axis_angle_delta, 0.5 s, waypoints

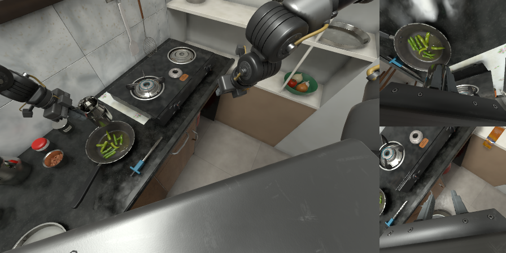R 469 -266 275, 50 1 -87, 1 -100 0, 40. L 599 303 172, 6 -34 -94, 100 -4 7, 8. Base. Head -17 58. Camera 116 -21 678, 51 -15 -85, -29 -96 0

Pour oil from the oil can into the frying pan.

right position: 0.0 0.1 0.0
left position: 0.5 0.4 1.2; rotation: -0.09 0.55 0.83 5.6; gripper: 0.0
base: 0.0 0.0 0.0
